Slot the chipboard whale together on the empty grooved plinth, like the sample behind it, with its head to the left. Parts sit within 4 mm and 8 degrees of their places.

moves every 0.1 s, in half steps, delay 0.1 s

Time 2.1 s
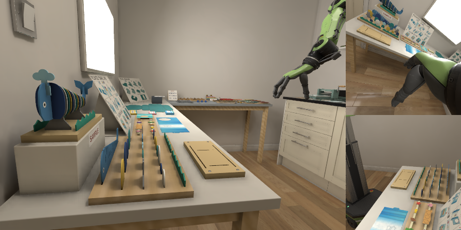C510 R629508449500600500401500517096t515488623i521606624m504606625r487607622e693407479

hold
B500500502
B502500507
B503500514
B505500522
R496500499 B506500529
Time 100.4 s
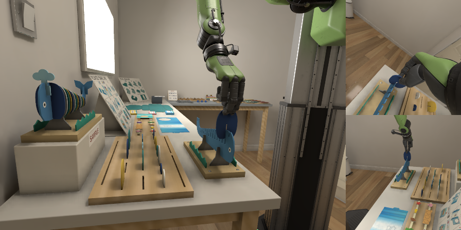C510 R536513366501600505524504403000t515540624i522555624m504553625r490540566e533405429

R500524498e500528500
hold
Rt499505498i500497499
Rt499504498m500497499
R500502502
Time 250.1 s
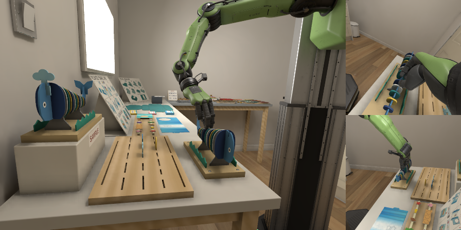C510 R530530400525597495522489403010t514535624i521560625m504560625r490540566e536429457

hold
R487492496500504498500t501497500i503502500m502501500
R469484491501512494500
R449480488503526492500i502501500
R435484487506540491500
R431494488506552491500
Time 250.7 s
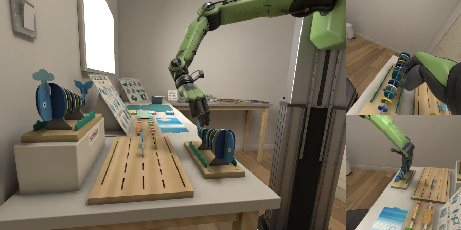C510 R524528398528596493512490401014t515532624i523561626m506562625r490540566e536429457

R435508491505560493500
R438518494505564495500
R442520496505564497500
R445522499505562497500
R449520502504562499500
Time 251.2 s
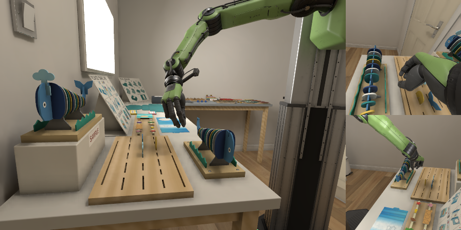C510 R507529396528594483459495409014t515532624i523561626m506562625r490540566e538433460

R450518508502564498500
R454512511502564500500
R457510517500564500500
R460508522500562502500
R468506523498554502500
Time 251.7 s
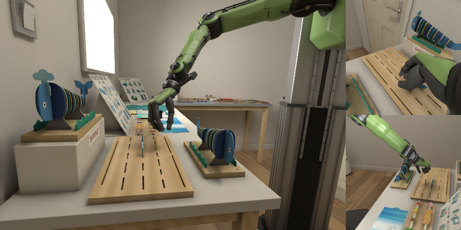C510 R493533398516594472415499447014t515532624i523561626m506562625r490540566e539436462

R478504523498546502500
R487502520498532502500
R492502513498520502500
R497500508500512502500
R499500504
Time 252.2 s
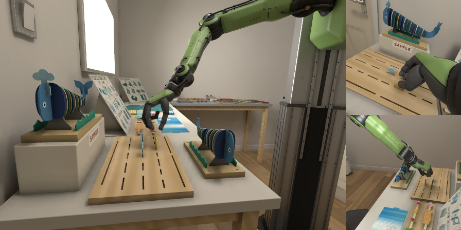C510 R487534403504594466402497480014t515532624i523561626m506562625r490540566e540437464

hold
hold
hold
R502504500
R500518500e500520500
R500534500e498534498
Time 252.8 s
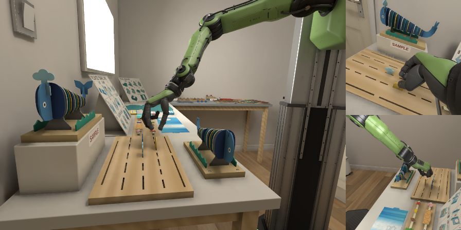C510 R487535403502594466401496484014t515532624i523561626m506562625r490540566e540437464

R498544498e500546500
R498542498e498542498
R500530498e498530498
hold
hold
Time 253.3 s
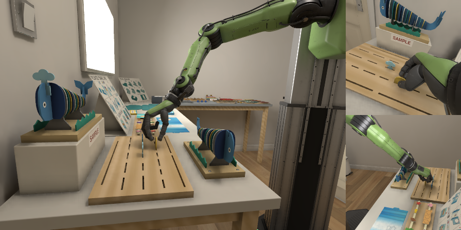C510 R487544403502594466401496484014t515532624i523561626m506562625r490540566e540447464

hold
hold
hold
Rt500505500i499498500m499497500
Ri498497499
Rt500505500i498496499
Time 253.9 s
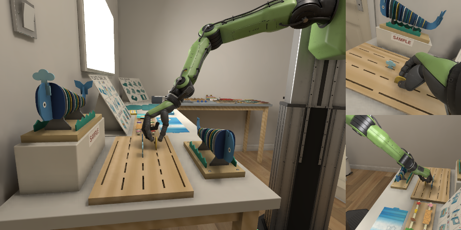C510 R487545403502594466401496484013t515533624i523561626m506561625r490540566e540447464

Rt501507499i499496499m499497500
Rt501506499m499497500
Ri500497499m499496499
Rt500505498m500496498
Rt500507497m500496498
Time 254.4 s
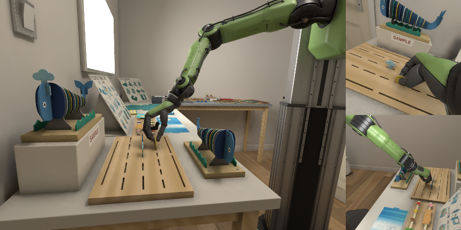C510 R487545403502594466401496484001t516541624i521557625m504557625r490540566e540447464

Rt500509497i499498500m500496499
Rt500509497
R500500500
Rt500509497i500495498m500495497
hold
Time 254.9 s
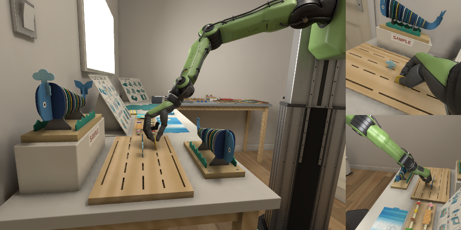C510 R487545403502594466401496484000t515542623i521557625m504556625r490540566e540447464

R500492500e500492500
R500474500e500474500
R502458500e496454497
R504446501e493440491
R502444502e492438488
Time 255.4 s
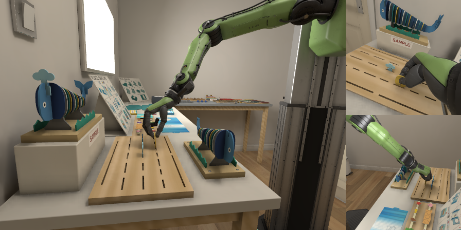C510 R487540403502594466401496484000t515542624i521556625m503555624r490540566e540442463

R502448502e495444493
R502454502e500454500
R502462502e508472512
R502478502e510490512
R502492500e505500507
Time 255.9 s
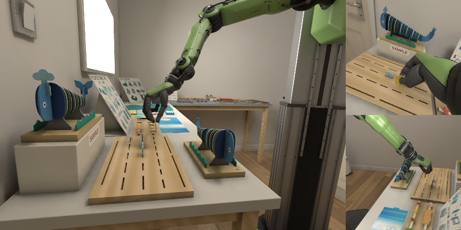C510 R487527403502594466401497484000t515542624i521556625m503555624r490540566e540429463

hold
hold
hold
R502500498500498500500
R510500491500486498500
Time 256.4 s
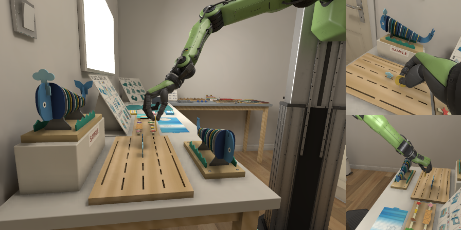C510 R487526403502594466401496484000t515542624i521556625m503555624r490540566e540429464

R519502483501472496500
R529500474501458496500
R539498472501446496500
R545494475501442496500
R548490480498442498500
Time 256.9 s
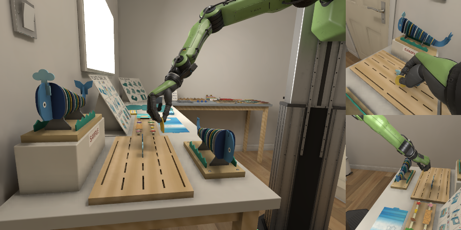C510 R493527399515594469410499456000t515542624i521556625m503555624r490540566e540429464

R551486484496442497500
R553484487496442497500
R554480491494442499500
R556478493494442499500
R558476495494442499500
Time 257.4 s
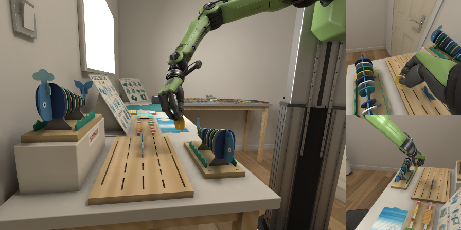C510 R508523395530593479446498416000t515542624i521556625m503555624r490540566e539426462

R559472498492442499500
R559472500492442499500
R556472503492444499500
R550472502492450499500
R542478503494460499500
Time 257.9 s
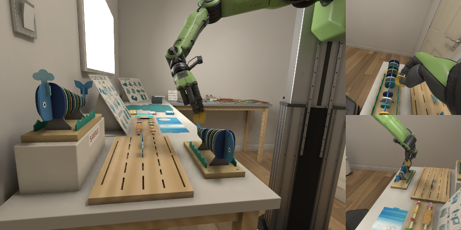C510 R522517395538592490491492401000t515542624i521556625m503555624r490540566e536420457

R530484503496472497500
R518488503498482498500
R508494501498490500500
R504496499500494500500
hold
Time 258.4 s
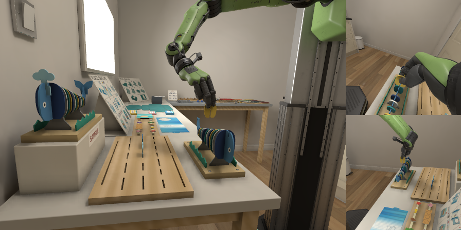C510 R530512396540592497520488403000t515542624i521556625m503555624r490540566e535417452

R502500500
hold
hold
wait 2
R502502500
hold
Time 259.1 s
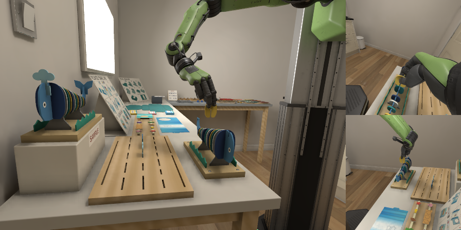C510 R531512396540591498521488403000t515542624i521556625m503555624r490540566e535417452

hold
hold
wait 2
R500504498
R500518498e500520502
R500534500e500536502
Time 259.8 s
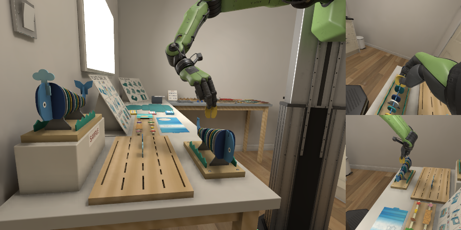C510 R531513396540591498521488403000t515542624i521556625m503555624r490540566e535417452

R500548500e501544504
R498552500e501548504
R498552498e501548504
R500544498e500546500
R500530498e500534500
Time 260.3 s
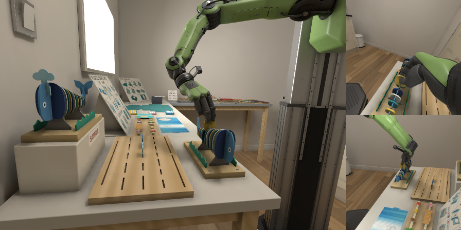C510 R531526396540592497521488403000t515542624i521556625m503555624r490540566e535428452

hold
hold
hold
hold
hold
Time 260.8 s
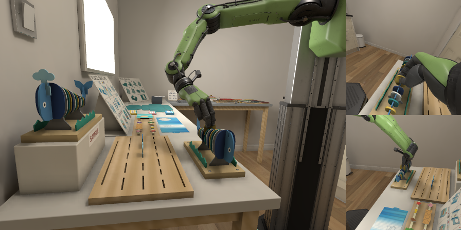C510 R531528396541591498521488403000t515542624i521556625m503555624r490540566e535433452

Rt499495500i500502500m500503500
Rt499496500
Rt500496500i499502500m501503500
Rt499495501i500502500m500503500
Rt499497500i500502500m500503500
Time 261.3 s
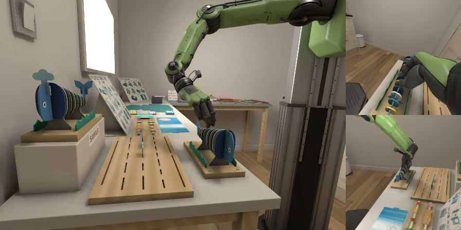C510 R531528396541591498521488403005t515538624i521558625m504558624r490540566e535433452

Rm500502501
Rt499500500i500500501
hold
hold
hold
R487490496500504498500t502497500i503502499m502501500
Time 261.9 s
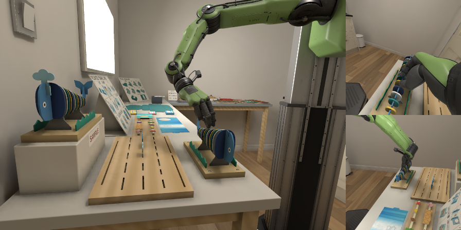C510 R531528396541591498521488403010t513535624i521560626m504561625r490540566e535433452

R469482491501512496500
R446476481503526496500i502501500
R429476476507540495500
R421488473509552497500
R423502473508560501500
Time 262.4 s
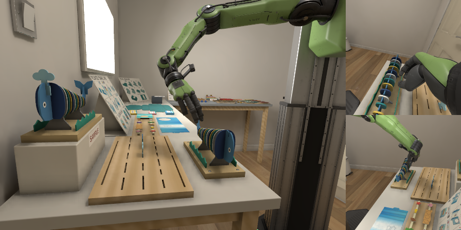C510 R518523392543590491498491400014t515532624i524561625m506562625r490540566e535433452

R427512474508562503500
R429514478508564503500
R432514481507566505500
R436512483507566505500
R439510490505564505500
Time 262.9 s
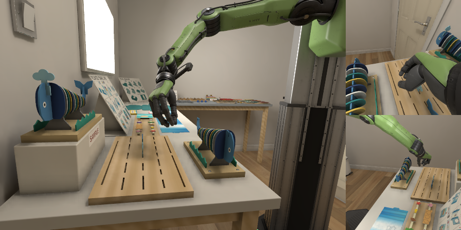C510 R498526385531592476443497418014t515532624i524561625m506562625r490540566e535435454

R442506496505564507500
R445502503503564509500
R450496508500562510500
R460494512498554510500
R469494513498546510500
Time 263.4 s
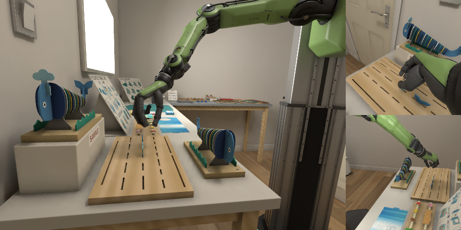C510 R483527385508594467408494462014t515532624i524561625m506562625r490540566e535432452

R480496513497532508500
R488496508497520506500
R495498505500512502500
hold
R500498500
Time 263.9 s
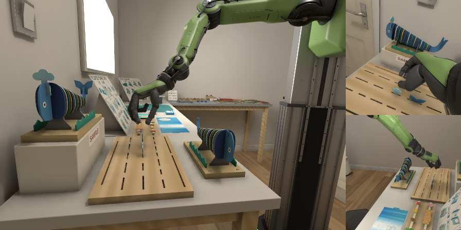C510 R478526387495593464402489484014t515532624i524561625m506562625r490540566e534429448

hold
hold
hold
R500504500
R500516500e500518502
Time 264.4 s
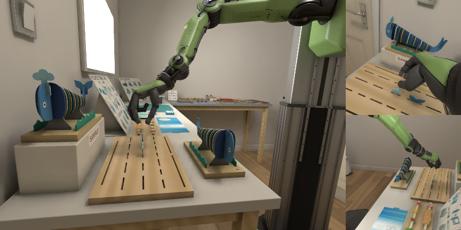C510 R478526387496593465402489484014t515532624i524561625m506562625r490540566e534429447

R500534500e500534502
R500548500e500544500
R500556500e500546498
R500556498e500544498
R499554496e500544498
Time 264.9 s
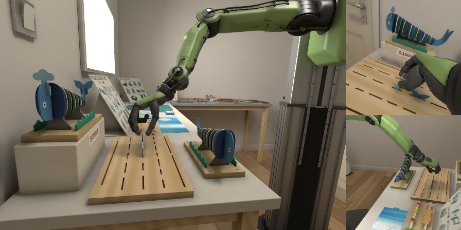C510 R478536388496594465402490484014t515532624i524561625m506562625r490540566e534438447

R499548496e500544500
R497538495e500546502
R496522497e500528502
hold
hold
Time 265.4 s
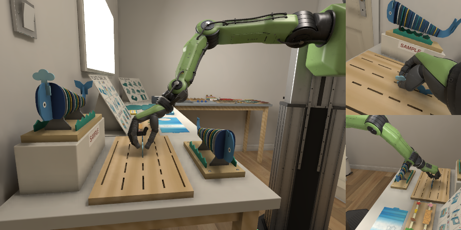C510 R478546387496593465402489484014t515532624i524561625m506562625r490540566e534449447

hold
hold
Rt500503500i499498500m499497500
hold
Rt500504500i498497499
